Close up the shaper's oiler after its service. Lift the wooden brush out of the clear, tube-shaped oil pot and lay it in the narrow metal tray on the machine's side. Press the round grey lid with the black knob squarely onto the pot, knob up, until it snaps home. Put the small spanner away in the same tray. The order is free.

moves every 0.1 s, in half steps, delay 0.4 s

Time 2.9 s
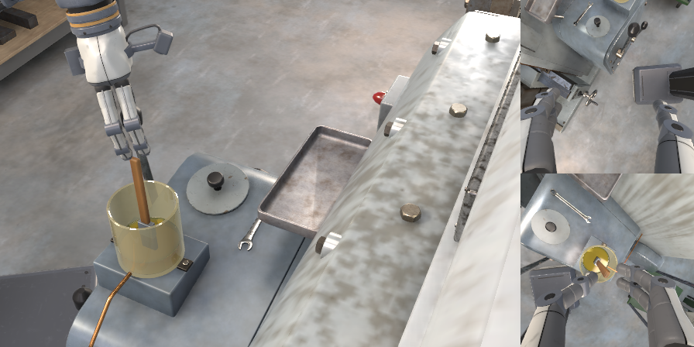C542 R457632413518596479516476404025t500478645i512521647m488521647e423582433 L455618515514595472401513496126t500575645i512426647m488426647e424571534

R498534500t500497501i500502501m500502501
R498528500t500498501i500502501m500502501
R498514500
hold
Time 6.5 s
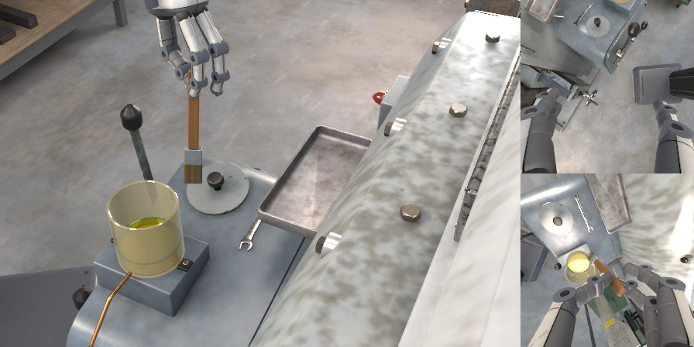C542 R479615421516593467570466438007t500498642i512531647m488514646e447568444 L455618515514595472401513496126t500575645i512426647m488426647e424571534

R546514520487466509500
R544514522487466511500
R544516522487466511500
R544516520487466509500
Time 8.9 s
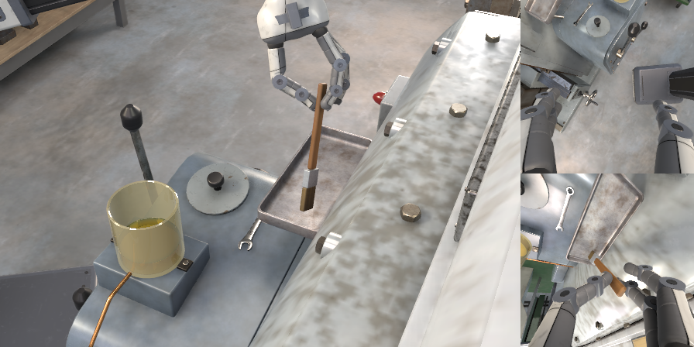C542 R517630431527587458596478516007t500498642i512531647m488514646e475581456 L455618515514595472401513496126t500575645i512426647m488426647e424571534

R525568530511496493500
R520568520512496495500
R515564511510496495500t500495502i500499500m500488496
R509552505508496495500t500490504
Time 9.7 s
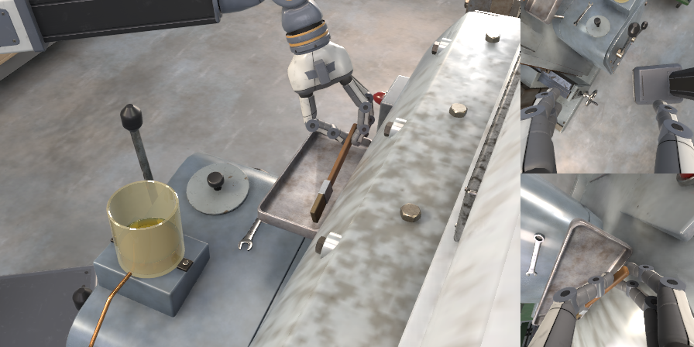C542 R529656444535589471594469517008t500498642i512532647m488515647e482602460 L455618515514595472401513496126t500575645i512426647m488426647e424571534

Rm500494497
Rm500493497
R498498500t500489501m500506499
Rt500492499
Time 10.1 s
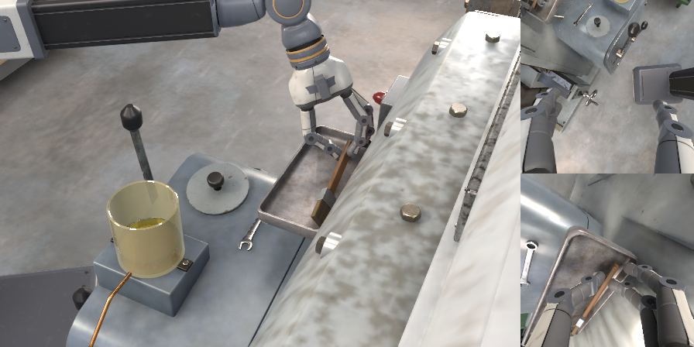C542 R529661444536589473593468518013t500489646i512531647m488508644e482607459 L455618515514595472401513496126t500575645i512426647m488426647e424571534

Rt500494498
Rt500492499m500507500
Rt500488501m500506501
Rt500486503m500504501
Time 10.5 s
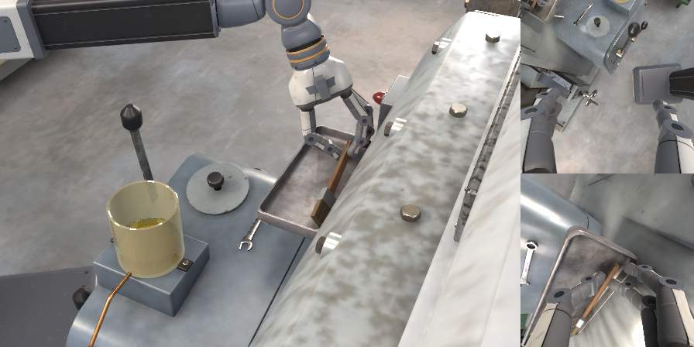C542 R529661444537589474593467518017t500486644i512531647m488511643e482607459 L455618515514595472401513496126t500575645i512426647m488426647e424571534

Rt500489505
Rt500496504
Rt500501503
Rt500503503
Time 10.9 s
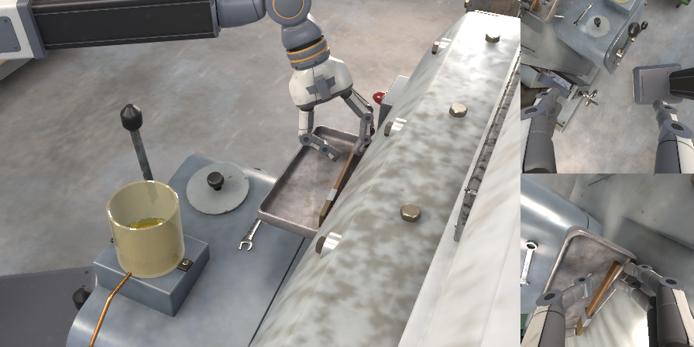C542 R529661444537589474593467518027t500480643i512531647m488517644e482607459 L455618515514595472401513496126t500575645i512426647m488426647e424571534

Rt500504503
Rt500503502
Rt500499500
R500498500t500490499i500492500m500505503
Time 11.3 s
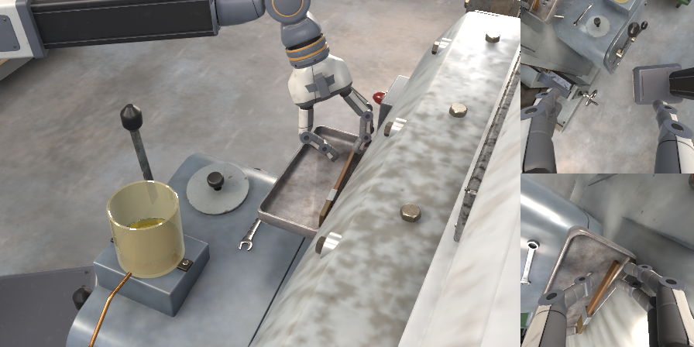C542 R529660444536589473593468518026t500481645i512531647m488518644e482607459 L454618515514595472401513496126t500575645i512426647m488426647e424571534

R492476503502502502500t500481498i500497500m500510502
R477452506506504503500t500479499
R448454503511506507500t500490499
R423474498515508511500t500499500
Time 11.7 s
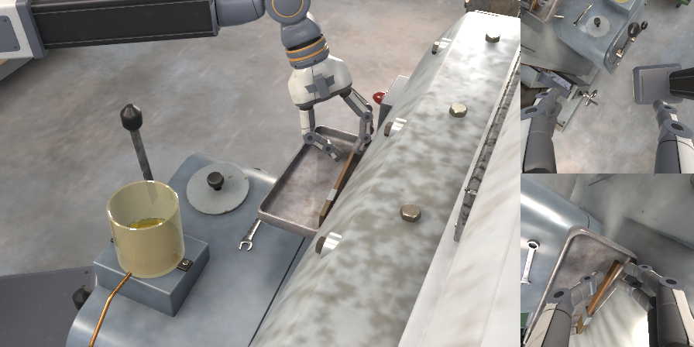C542 R529660444536589473593468518021t500486646i512530647m488518644e482607459 L455618515514595472401513496126t500575645i512426647m488426647e424571534

R409492493517510512500t500503500
R405500491517510512500t500503501
R403504492517510512500
R405508493519510514500
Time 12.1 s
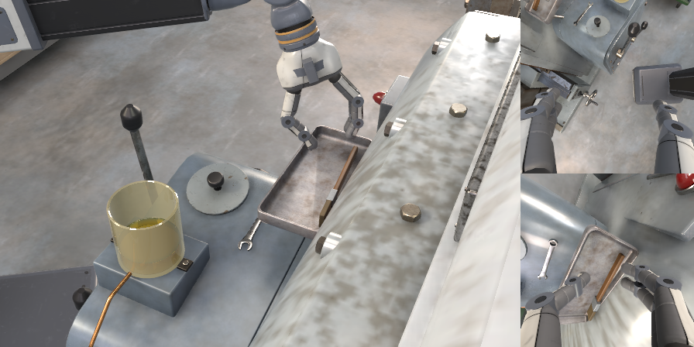C542 R522653445532592478595471513043t500467645i512527647m488527646e479600458 L455618515514595472401513496126t500575645i512426647m488426647e424571534

R407518497519512514500
R414530504517512514500
R427540511517510514500
R443542516515508513500
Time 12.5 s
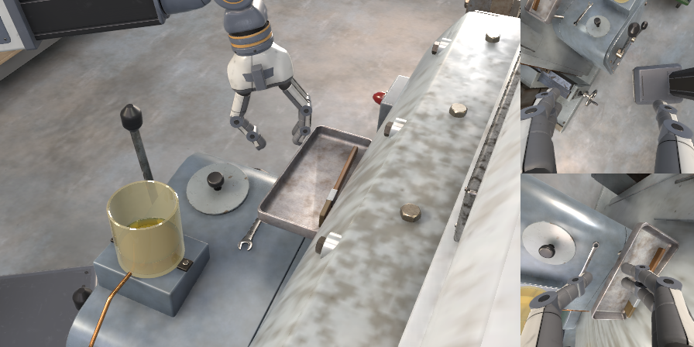C542 R501654443522597488598478503040t500470646i512528647m488528646e465598452 L455618515514595472401513496126t500575645i512426647m488426647e424571534

R455538516511506509500
R465532513509504507500
R481516508
hold
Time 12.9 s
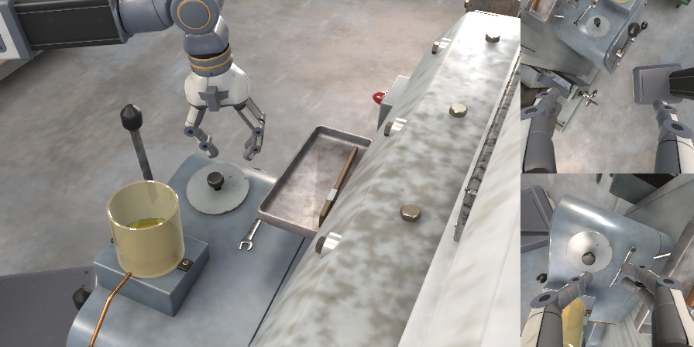C542 R484661445512599500599489492040t500471646i512528647m488528646e453602447 L455618515514595472401513496126t500575645i512426647m488426647e424571534

hold
hold
hold
R500512498t500503499i500498499m500499500
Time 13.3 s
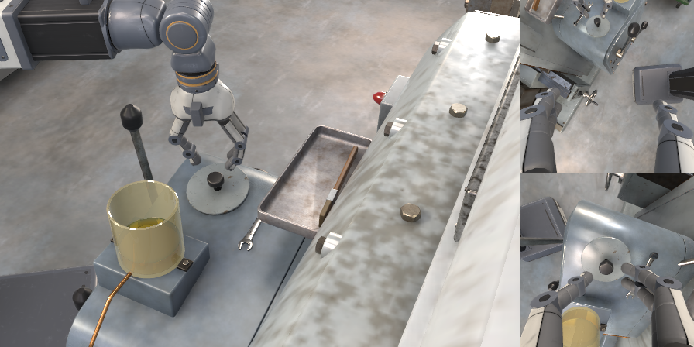C542 R478667447507600505599493489040t500471646i512528647m488528646e449608446 L455618515514595472401513496126t500575645i512426647m488426647e424571534

R500528498t500507498i500495499m500496499
R500532498t500503499i500498500m500498500
R498528498500502500500t500506498i500495499m500495499
R498524498t500498501i500501501m500500501
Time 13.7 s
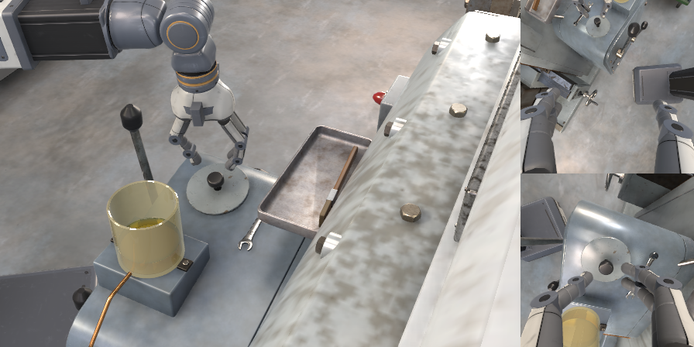C542 R478667447507600505599493490040t500471646i512528647m488528646e449608446 L455618515514595472401513496126t500575645i512426647m488426647e424571534

R498520498
R498512498
R498502500i500501500
hold
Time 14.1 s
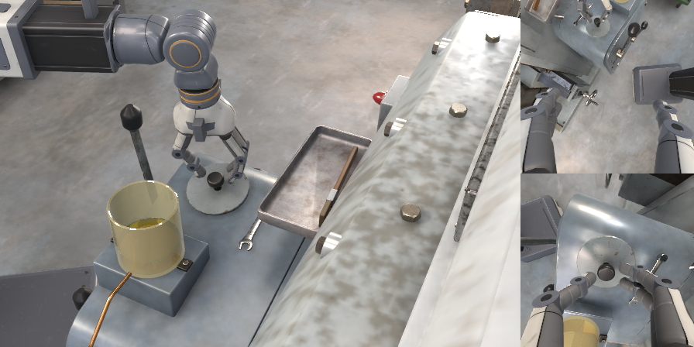C542 R478675446507600505599493489030t500477644i512523646m488524646e449613446 L455618515514595472401513496126t500575645i512426647m488426647e424571534

hold
Rt500504500i500495500m500495500
Rt500505500m500494500
Rt500505500i500495500m500494500
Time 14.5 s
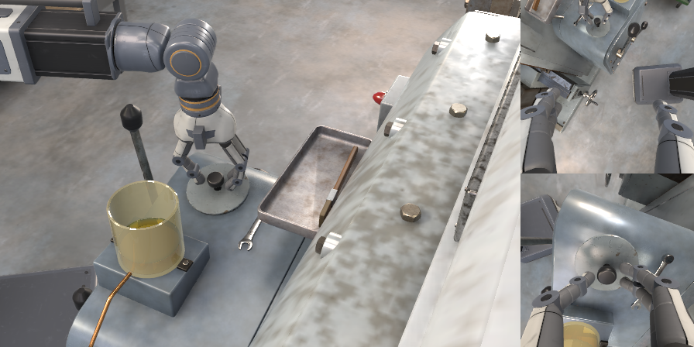C542 R478677446507600505599493489035t500474645i512525647m488525647e449616446 L455618515514595472401513496126t500575645i512426647m488426647e424571534

Rt500505500i500494500m500494500
Rt500505500i500495500m500494500
Rt500505500i500495500m500494500
R498498500t500499500i500500499m500494500
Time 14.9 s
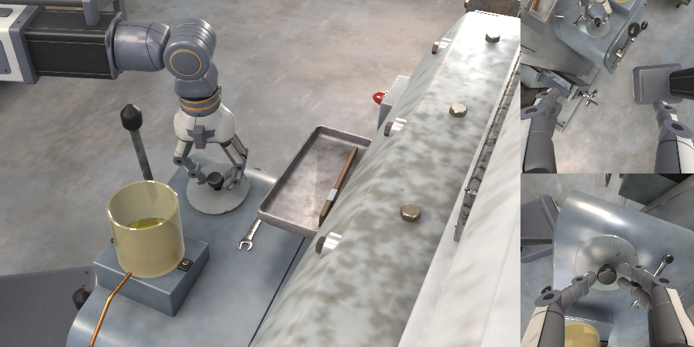C542 R478677446507600505599493489026t500478645i512521647m488520647e449616446 L455618515514595472401513496126t500575645i512426647m488426647e424571534

Rt500510496i500491497m500492497
Rt500521490i500483493m500485493
Rt500523489i500483493m500484492
R498494500t500520491i500485494m500486494
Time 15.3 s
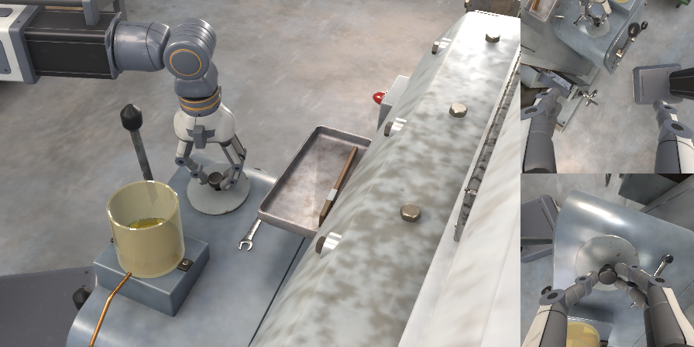C542 R478677446507600505599493489020t500480646i512518647m488516647e449616446 L455618515514595472401513496126t500575645i512426647m488426647e424571534

R496478498496500500500
R493458495494500503500
R491438489492500505500
R488424483490500505500
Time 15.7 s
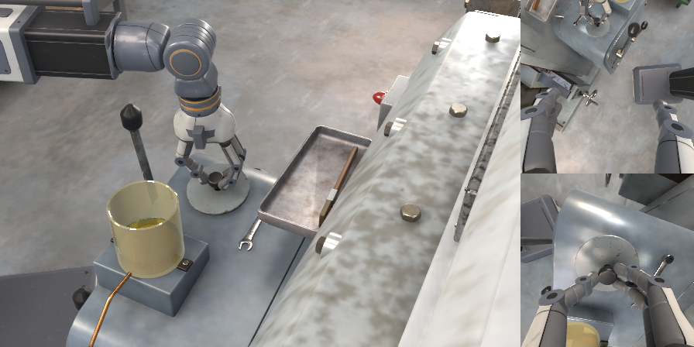C542 R478677446507600505599493489016t500482645i512516646m488514646e449616446 L455618515514595472401513496126t500575645i512426647m488426647e424571534

R484412477490500505500
R479406472490500505500t500523490i500483493m500484493
R474408460490500505500t500525488i500481492m500482492
R471420449490500505500t500527486i500479491m500480491
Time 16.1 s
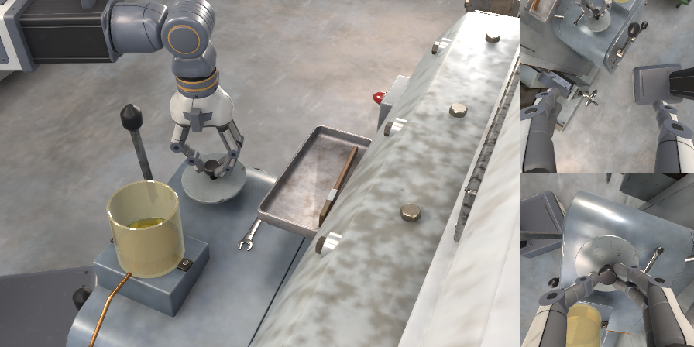C542 R477665444505600499599495489016t500482645i512516646m488514646e449606446 L455618515514595472401513496126t500575645i512426647m488426647e424571534

R465454431490500505500
R459486416492500505500
R461502415494500503500i500478491
R466504425494500503500
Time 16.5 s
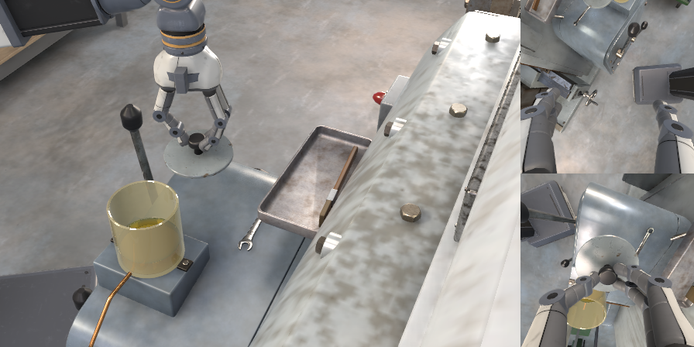C542 R472648437502600493599497489016t500482645i512516646m488514646e447594444 L455618515514595472401513496126t500575645i512426647m488426647e424571534

R472504440
R480502456496500502500
R487500475
hold
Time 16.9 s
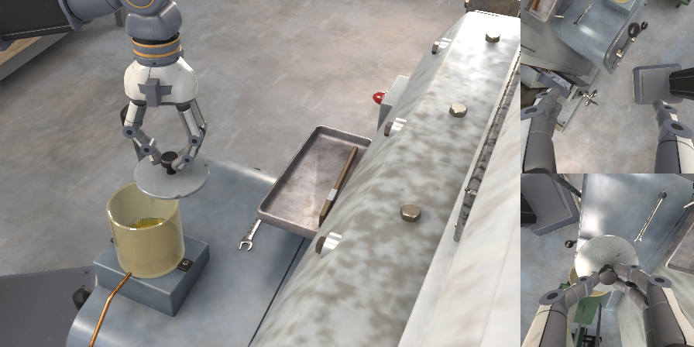C542 R464645417499599488599500490016t500483644i512516646m488514646e441590431 L455618515514595472401513496126t500575645i512426647m488426647e424571534

hold
hold
hold
R484502504502500496500
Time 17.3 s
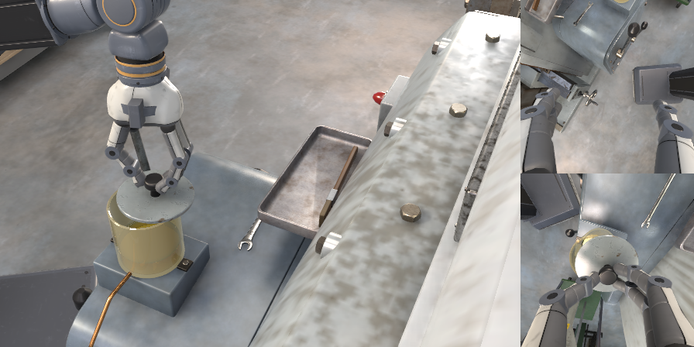C542 R461646411498599486599500489016t500483644i512516646m488514646e439591427 L455618515514595472401513496126t500575645i512426647m488426647e424571534

R470506505503500494500
R468508503504500496500
R478506502502500498500
R490506501
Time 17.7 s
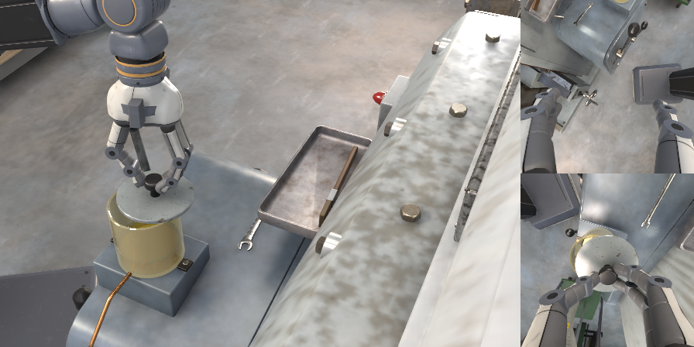C542 R461646411499599487599500490016t500483644i512516646m488514646e438591427 L455618515514595472401513496126t500575645i512426647m488426647e424571534

R496506502
R498506502
R500506500
R500510500
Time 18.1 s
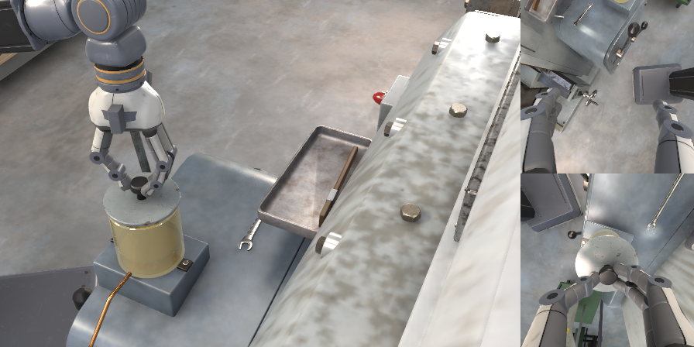C542 R456648412501599488599497490016t500483644i512516646m488514646e432593427 L455618515514595472401513496126t500575645i512426647m488426647e424571534

R498514500
R498520500
R500524500
R500524500
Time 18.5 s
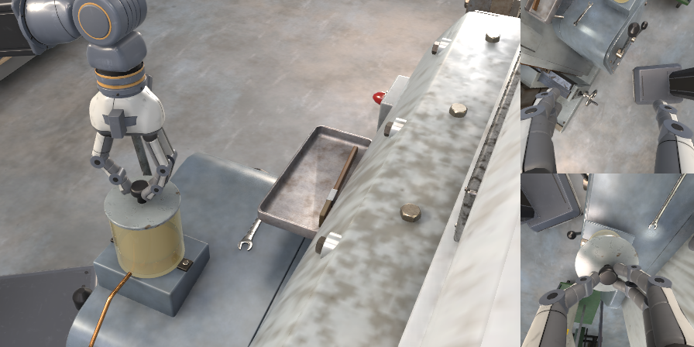C542 R456650412501599488599497489016t500483644i512516646m488514646e432594427 L455618515514595472401513496126t500575645i512426647m488426647e424571534

hold
hold
R500514500
R500504500
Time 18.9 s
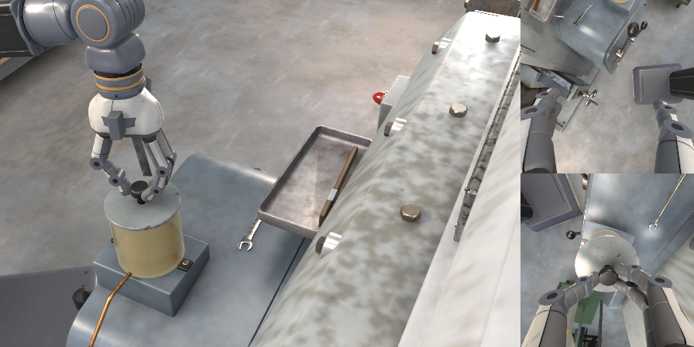C542 R456651412502599488599497489015t500483644i512517646m488515646e432595427 L454618515514595472401513496126t500575645i512426647m488426647e424571534

R498500500
R498496500
hold
hold
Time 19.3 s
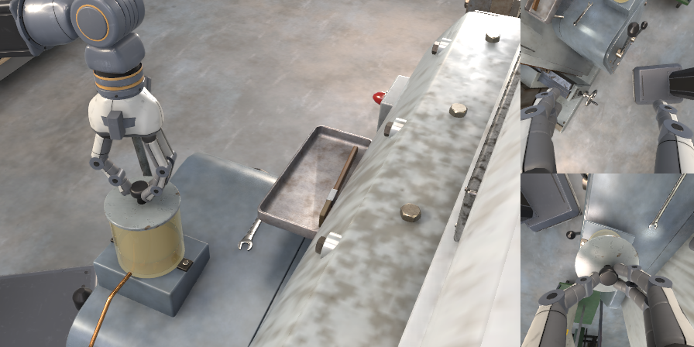C542 R456650412502599488599497490015t500483644i512517646m488515646e432595427 L454618515514595472401513496126t500575645i512426647m488426647e424571534

Rt500520491i500483493m500484493
Rt500507498i500494498m500494498
Rt500499500i500501500m500501500
Rt500498500i500502500m500502500
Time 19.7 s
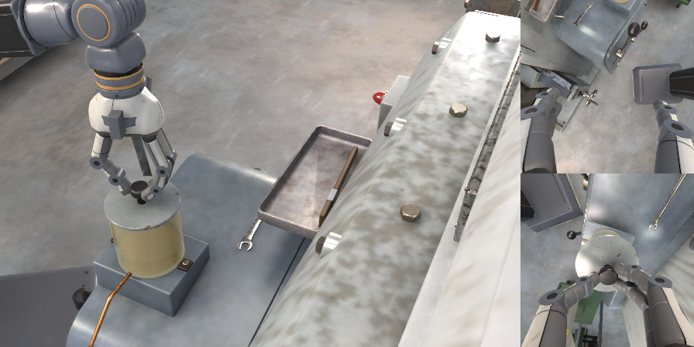C542 R456650412501599488599497490016t500483644i512517646m488514646e432595427 L455618515514595472401513496126t500575645i512426647m488426647e424571534

Rt500497500i500503500m500503500
Rt500497500i500504500m500504500
Rt500487501i500513500m500516500 L498498500
Rt500479501i500520500m500523500
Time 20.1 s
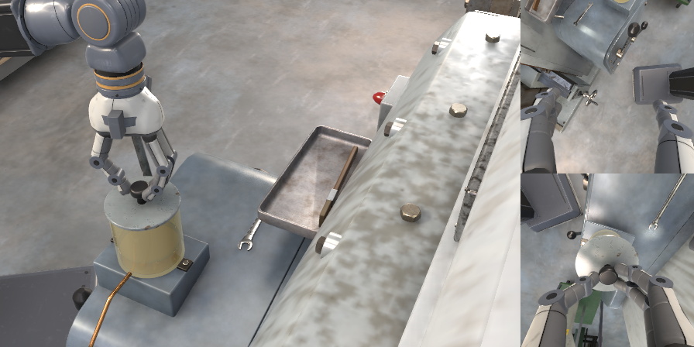C542 R456650412501599488599497489020t500481645i512519646m488516647e432595427 L455618515514595472401513496126t500575645i512426647m488426647e424571534

Rt500473501i500525500m500527500
Rt500476500i500524500m500524500
hold
hold
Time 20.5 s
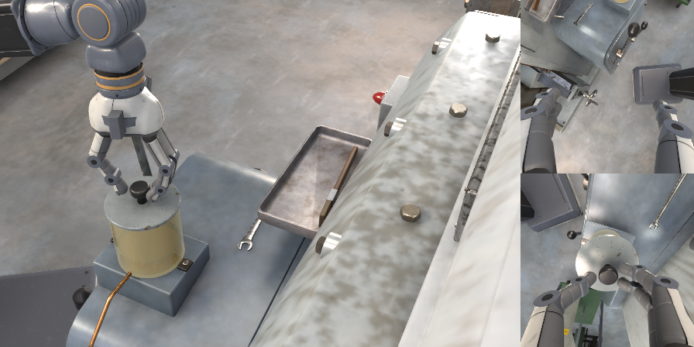C542 R456650412501599488599498489044t500469645i512530647m488530647e432595427 L455618515514595472401513496126t500575645i512426647m488426647e424571534

hold
hold
hold
hold
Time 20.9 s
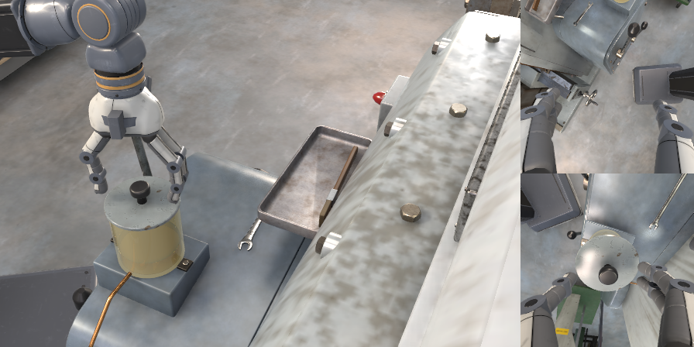C542 R456650412501599488599498489090t500446646i512553647m488553647e432595427 L455618515514595472401513496126t500575645i512426647m488426647e424571534

hold
hold
R498496502
R501478506
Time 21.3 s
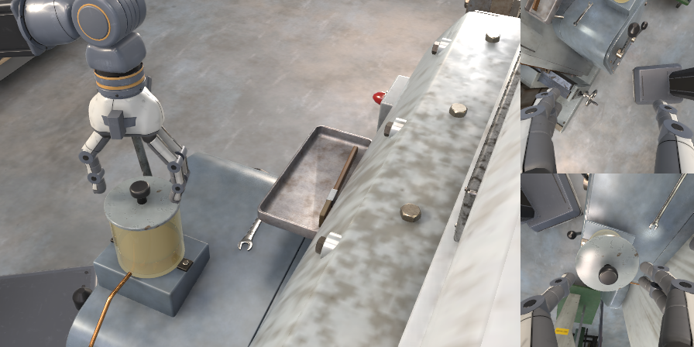C542 R456650412501599488599498489091t500445646i512554647m488553647e432595427 L455618515514595472401513496126t500575645i512426647m488426647e424571534

R505462514
R515462535506504499500
R530474557510510499500
R547490572514514497500
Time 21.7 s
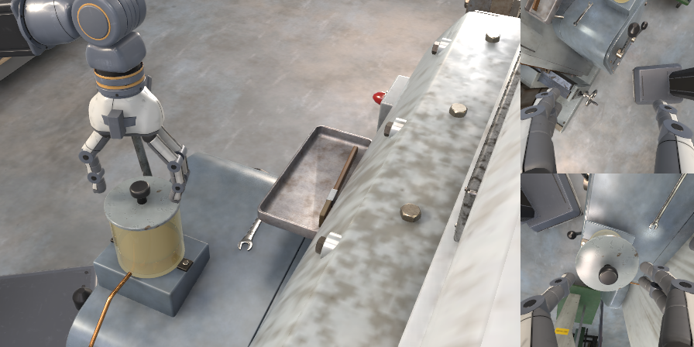C542 R456650412501599488599498489091t500445646i512554647m488553647e432595427 L455618515514595472401513496126t500575645i512426647m488426647e424571534

R562504578516518496500
R572516575518518496500
R573524569520518496500
R566542556520520496500
